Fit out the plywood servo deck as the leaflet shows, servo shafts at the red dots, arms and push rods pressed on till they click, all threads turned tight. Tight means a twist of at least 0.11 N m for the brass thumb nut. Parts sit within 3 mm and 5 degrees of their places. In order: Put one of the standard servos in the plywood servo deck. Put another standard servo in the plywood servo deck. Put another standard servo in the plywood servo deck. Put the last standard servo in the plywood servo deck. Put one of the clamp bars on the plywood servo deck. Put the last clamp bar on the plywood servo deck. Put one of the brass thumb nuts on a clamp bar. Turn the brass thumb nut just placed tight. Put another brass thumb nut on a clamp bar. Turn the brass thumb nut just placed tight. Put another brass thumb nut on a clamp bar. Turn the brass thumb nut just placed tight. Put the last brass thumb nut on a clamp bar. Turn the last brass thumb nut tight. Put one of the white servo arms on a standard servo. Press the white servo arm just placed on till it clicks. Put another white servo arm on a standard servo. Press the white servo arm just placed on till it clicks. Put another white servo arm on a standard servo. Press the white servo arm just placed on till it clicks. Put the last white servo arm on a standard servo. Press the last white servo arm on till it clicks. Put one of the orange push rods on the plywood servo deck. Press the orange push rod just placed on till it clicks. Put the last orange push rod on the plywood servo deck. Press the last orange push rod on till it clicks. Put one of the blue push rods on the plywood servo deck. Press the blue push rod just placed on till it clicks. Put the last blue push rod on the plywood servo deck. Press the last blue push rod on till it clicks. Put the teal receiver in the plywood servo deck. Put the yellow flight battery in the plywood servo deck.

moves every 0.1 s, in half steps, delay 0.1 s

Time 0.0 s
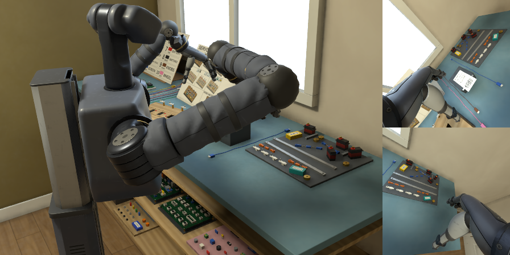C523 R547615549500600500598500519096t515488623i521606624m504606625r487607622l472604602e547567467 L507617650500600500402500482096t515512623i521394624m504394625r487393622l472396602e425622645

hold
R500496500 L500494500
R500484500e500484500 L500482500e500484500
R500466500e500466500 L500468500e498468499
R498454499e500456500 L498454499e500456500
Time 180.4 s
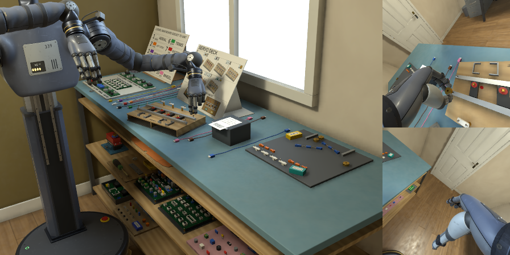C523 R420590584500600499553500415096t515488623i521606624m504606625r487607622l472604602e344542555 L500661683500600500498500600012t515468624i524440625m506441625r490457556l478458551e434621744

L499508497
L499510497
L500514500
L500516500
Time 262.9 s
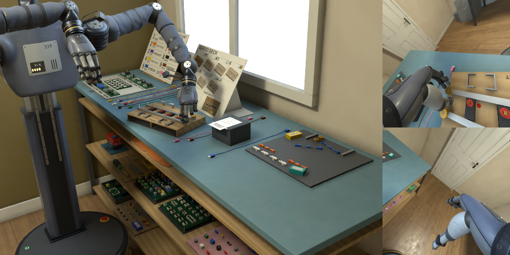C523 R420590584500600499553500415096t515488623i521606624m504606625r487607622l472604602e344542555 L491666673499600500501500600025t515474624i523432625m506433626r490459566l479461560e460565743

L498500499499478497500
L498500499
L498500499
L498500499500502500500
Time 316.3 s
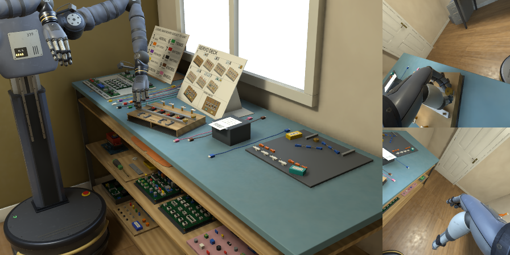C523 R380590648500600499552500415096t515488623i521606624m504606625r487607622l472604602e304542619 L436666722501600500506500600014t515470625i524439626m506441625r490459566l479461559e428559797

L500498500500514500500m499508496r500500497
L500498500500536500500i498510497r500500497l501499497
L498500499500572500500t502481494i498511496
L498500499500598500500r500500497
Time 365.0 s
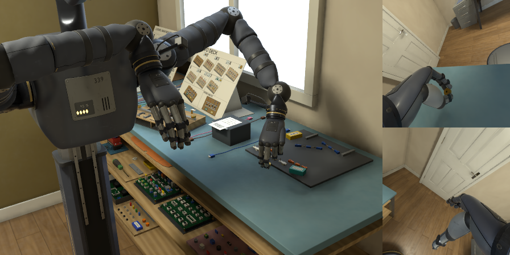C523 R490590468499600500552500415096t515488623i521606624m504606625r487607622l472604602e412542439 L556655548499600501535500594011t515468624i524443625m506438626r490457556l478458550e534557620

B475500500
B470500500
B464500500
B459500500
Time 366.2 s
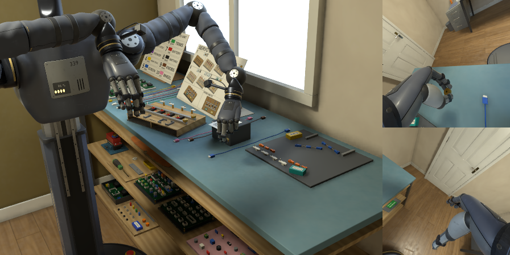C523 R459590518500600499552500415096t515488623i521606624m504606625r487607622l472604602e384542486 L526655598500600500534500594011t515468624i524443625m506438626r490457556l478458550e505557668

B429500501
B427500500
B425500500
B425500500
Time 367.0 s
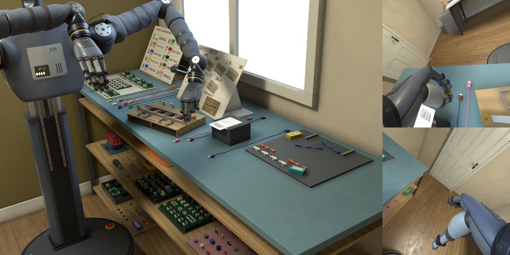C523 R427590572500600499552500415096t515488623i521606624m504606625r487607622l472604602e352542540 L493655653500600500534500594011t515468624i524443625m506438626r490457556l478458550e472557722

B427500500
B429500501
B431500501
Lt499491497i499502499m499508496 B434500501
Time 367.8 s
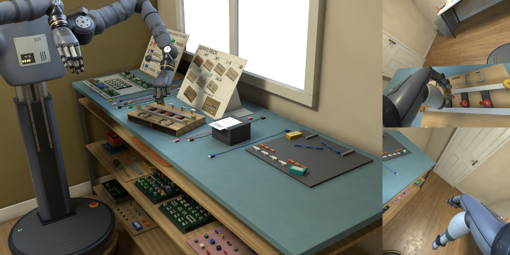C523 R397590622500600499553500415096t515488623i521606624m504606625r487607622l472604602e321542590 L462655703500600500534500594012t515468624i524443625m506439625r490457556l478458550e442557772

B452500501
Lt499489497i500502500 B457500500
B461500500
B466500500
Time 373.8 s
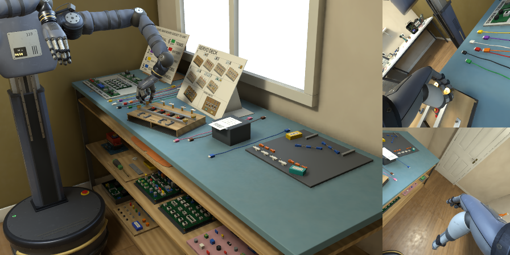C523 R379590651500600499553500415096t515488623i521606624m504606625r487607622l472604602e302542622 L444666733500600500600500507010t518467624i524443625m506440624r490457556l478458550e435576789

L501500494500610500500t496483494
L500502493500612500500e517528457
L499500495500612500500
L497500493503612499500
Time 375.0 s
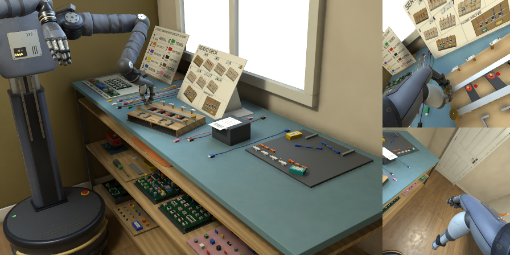C523 R379590650500600500553500415096t515488623i521606624m504606625r487607622l472604602e302542622 L445666731500600499428499430010t515467624i524444625m506439625r490457556l478458550e438583783

L497500505501606498500
L499500506503580499500
L499500506503550499500
L501500505500524500500
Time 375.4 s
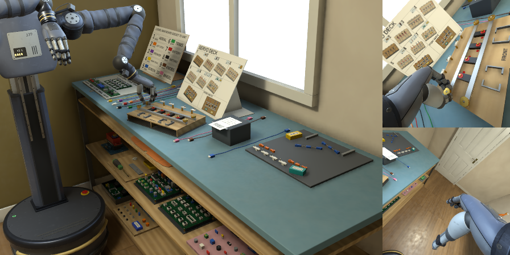C523 R379590650500600500553500415096t515488623i521606624m504606625r487607622l472604602e302542622 L444666731500600500401500489010t515467624i524444625m506439625r490457556l478458550e433573793

hold
hold
L500500507t497487496i499504499m500508497
L500498507500496500500t499496499i500501500m500503499
L499498506500484500500t500501500i500499500m500499500
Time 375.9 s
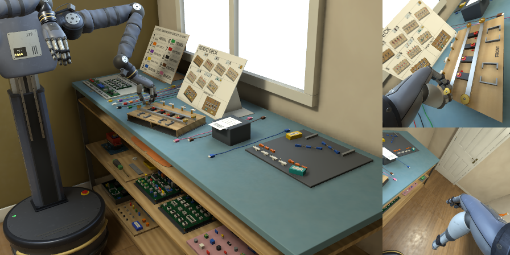C523 R379590650500600500553500415096t515488623i521606624m504606625r487607622l472604602e302542622 L444666731500600499400500495011t515467624i524444625m506439625r490457556l478458550e432571795

L500500504502470501500t500502500i500498500m500498500
L500500504502440501500t500503500i499497500m500497500
L501500503500412500500t499504500i500496500m500496500
L500500500501398498500t499505500i500491499m500496500r500502504l500501504
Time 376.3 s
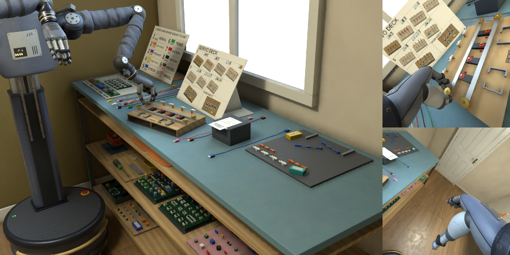C523 R379590651500600499553500415096t515488623i521606624m504606625r487607622l472604602e302542622 L444666732499600499404499471016t516470625i524440626m506436625r490457556l478458550e434575792

L501500498503396499500t500503500i500491499m500498500l500501503
L500500500502398501500i500494499r500502507l501502506e520528451
L500500500500398500500i500499500l500501503
L501498498500396500500
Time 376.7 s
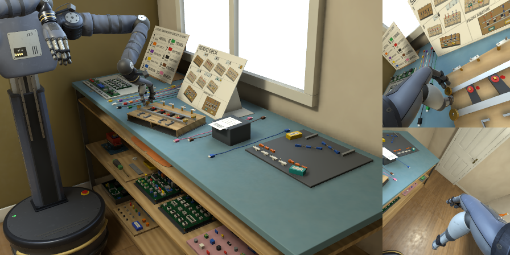C523 R379590650500600499553500415096t515488623i521606624m504606625r487607622l472604602e302542622 L445666732500600500450500413026t515474624i524431625m506433625r490459560l478460554e439584781

L500500500502396501500r500500502l500500502
L501500498500398500500r500500502
L500500500500398500500r500500502
L499498502499398502500r500500502l501500502
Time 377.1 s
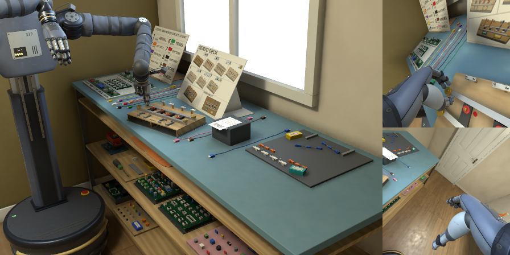C523 R379590650500600499553500415096t515488623i521606624m504606625r487607622l472604602e302542622 L445666732501600500524500403026t515474624i524432625m506433625r490459564l478461558e440586776

L501498503499398502500
L502500501498398499500
L502500501498398499500
L501500503500398500500
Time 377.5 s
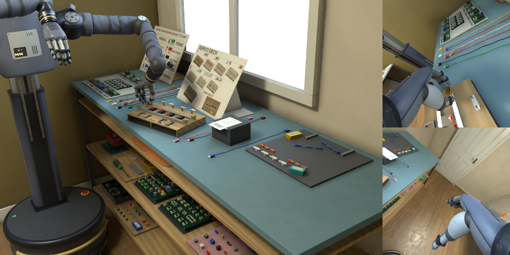C523 R379590651500600499553500415096t515488623i521606624m504606625r487607622l472604602e302542622 L445666732500600500585500447026t515474624i524432625m506433625r490459566l479461559e439584780

L501500503500398500500
L499500502498398499500
L499498502498398499500
L499498502498398499500e469452551
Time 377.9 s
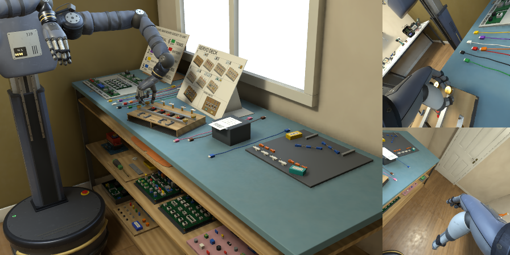C523 R379590651500600499553500415096t515488623i521606624m504606625r487607622l472604602e302542622 L445666732500600501598500520026t515474624i524432625m506433625r490459566l479461559e436577789

L498500503498398499500
L497500501498398499500
L498500503498402499500
L496500502498426499500
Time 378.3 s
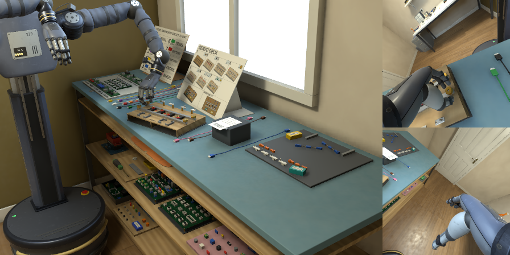C523 R379590651500600499553500415096t515488623i521606624m504606625r487607622l472604602e302542622 L445666732499600501557500582026t515474624i524432625m506433625r490459566l479461559e429566798

L495502501499454497500
L497502498499478497500
L498500499500494500500
hold
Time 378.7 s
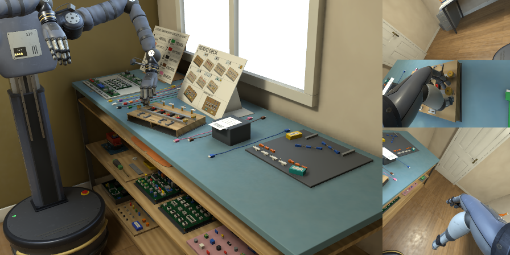C523 R379590651500600499553500415096t515488623i521606624m504606625r487607622l472604602e302542622 L445666732500600500521500598026t515474624i524432625m506433625r490459566l479461559e425561802

hold
Lt500495500i500504500m500504500
L500500500500504500500
Lt500495500i500504500m500505500
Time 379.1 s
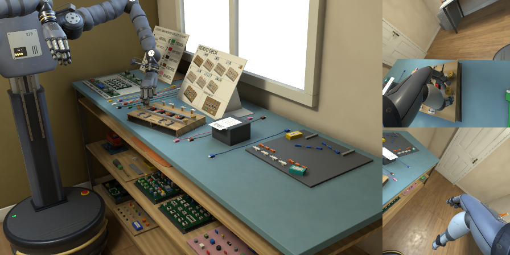C523 R379590651500600499553500415096t515488623i521606624m504606625r487607622l472604602e302542622 L445666732500600500521500598022t515472625i524434625m506435625r490459566l479461559e425561802

L500500500500504500500t500495500i500505500m500505500
Lt499500500m500505500
L498500499500504500500i500505500m500505500
Lt500495498i499502499m500501499
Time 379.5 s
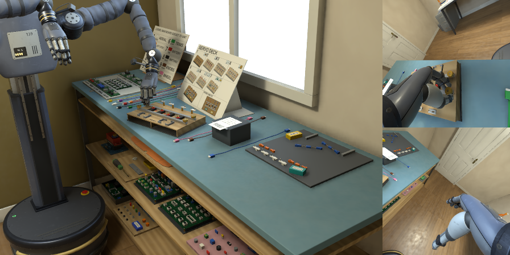C523 R379590651500600499553500415096t515488623i521606624m504606625r487607622l472604602e302542622 L445666732500600500524500597016t515470625i524438626m506440626r490459566l479461559e425561802

L500500500500504500500t501486496i499503498m500503498r500500498l500500498
L500500500500510500500t502483495i499504498m500504497r500500497
L500500500500524500500t501485496l501500497
L499500497500554500500t501485496i499506499m500506498r500500497
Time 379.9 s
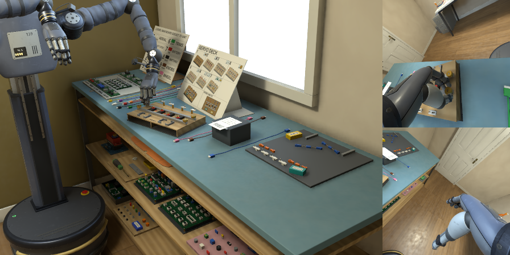C523 R379590651500600499553500415096t515488623i521606624m504606625r487607622l472604602e302542622 L445666732500600501530500595013t516468624i524439625m506440625r490459564l479461558e426562801

L499498497500586500500t501484495i498507498m500506497r500500497l501499498
L499498497500600500500t501482494i498508497m500508497l500500498
L498500499500604500500i498508497r500500497l500500498
L498500499500604500500l500500498
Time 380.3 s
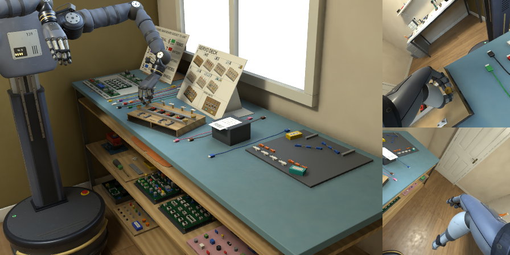C523 R379590651500600499553500415096t515488623i521606624m504606625r487607622l472604602e302542622 L445666732500600500580500560012t516467624i524439625m506440625r490459561l479460555e431569796

L498500499500604500500r500499497l500499498
L498498499502604501500
L498498499503606499500t500482494r500499498l500499498
L500500500501606498500
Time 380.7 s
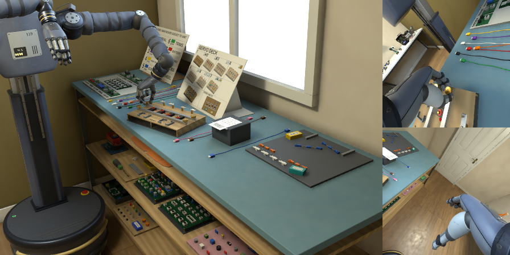C523 R379590650500600499553500415096t515488623i521606624m504606625r487607622l472604602e302542622 L445666732500600499599500488012t516467624i523439625m506440625r490459558l478459553e437579786

L499500502501604498500r500499498
L500498500503604499500e511516470
L500500500503604499500
L502500501500602500500
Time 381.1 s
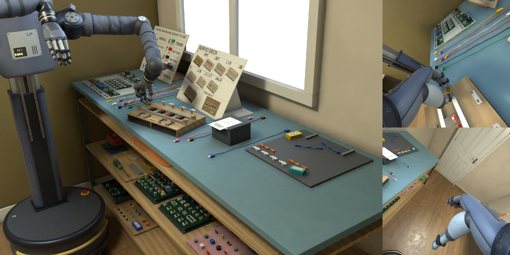C523 R379590650500600499553500415096t515488623i521606624m504606625r487607622l472604602e302542622 L445666732500600500562499421012t516467624i523439625m506440625r490458556l478459551e440585779

L501498503500602500500
L502500501501602498500
L502500501501602498500
L502498501500602500500
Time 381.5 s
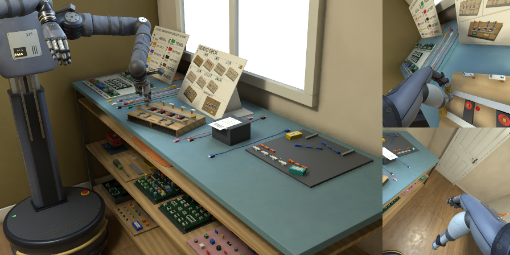C523 R379590650500600499553500415096t515488623i521606624m504606625r487607622l472604602e302542622 L444666732500600499490499401012t515467624i523439625m506440625r490458556l478459551e440586777

L502500501500604500500
L502500501501604498500
L503498499501602498500
L503498499498602499500
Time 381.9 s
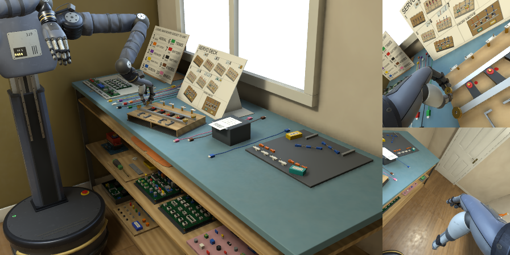C523 R379590651500600499553500415096t515488623i521606624m504606625r487607622l472604602e302542622 L444666732500600500424500436012t515467624i523439625m506440625r490458556l478459551e438582784

L503498499498598499500
L503498499500576500500
L503498499500546500500
L503498499498522499500
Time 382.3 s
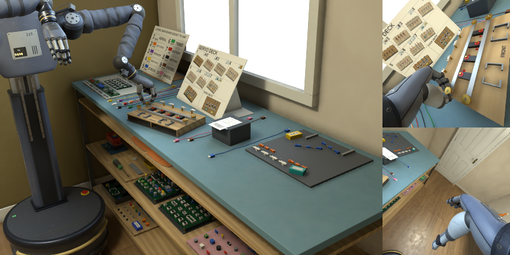C523 R379590651500600499553500415096t515488623i521606624m504606625r487607622l472604602e302542622 L444666732500600501400500493012t515467624i523439625m506440625r490458556l478459551e433572794

hold
hold
L503498499499496502500t500486495i499506498m500506497
L501498498499494502500t500495499i500502500m500502499
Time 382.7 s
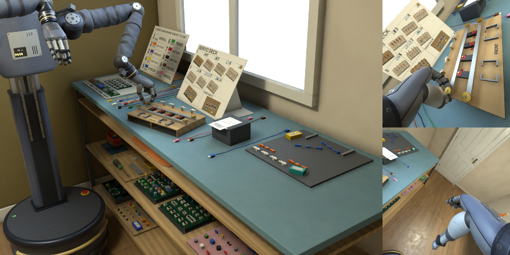C523 R379590651500600499553500415096t515488623i521606624m504606625r487607622l472604602e302542622 L444666732500600500400500499012t515467624i523439625m506440625r490458556l478459551e431570795

L501496498498484499500t500501500i500499500m500499500
L501496498498470499500t500502500i500498500m500498500
L501500498500440500500t500503500i500496500m500497500
L501500498500412500500t501503500i500496500m500496500
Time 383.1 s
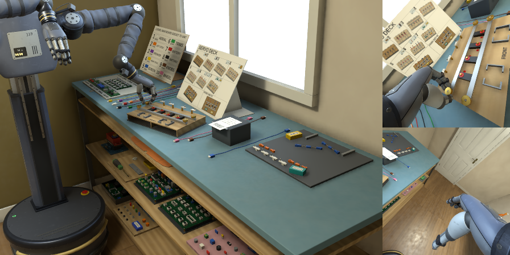C523 R379590651500600499553500415096t515488623i521606624m504606625r487607622l472604602e302542622 L444666732500600500401500487016t515470625i524438625m506439625r490458556l478459551e432572794

L499500497500398500500t501504499i500496500m500495500r500500503l500501502
L499502497502396501500i500498500r500501504l501502505
L500502500502396501500t500501500r500502507l500501504
L500500500502396501500e517520457
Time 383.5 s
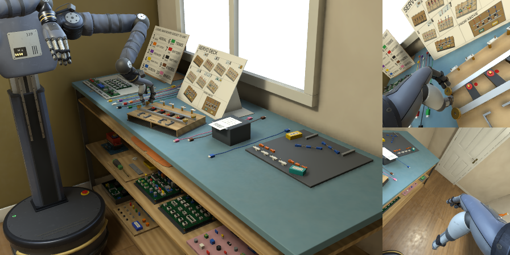C523 R379590650500600499553500415096t515488623i521606624m504606625r487607622l472604602e302542622 L445666731500600499439500421026t515474624i524433625m506433625r490458559l479460554e438582784

L500500500500396500500r500500503l500500502
L501498498500398500500r500500502
L499500502501398503500r500500502
L500500500499398502500l500500502
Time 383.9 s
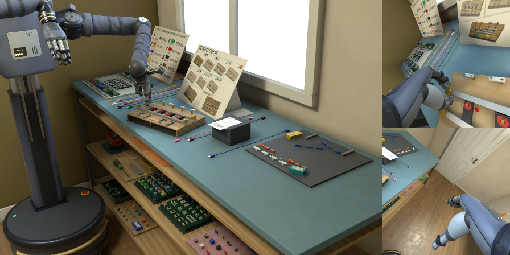C523 R379590650500600499553500415096t515488623i521606624m504606625r487607622l472604602e302542622 L445666731501600500511500401025t515474625i524433625m506433625r490459564l478461557e440586777

L500500500500398500500r500500502
L501500503500398500500
L501500503500398500500l501500501
L499500502500398500500
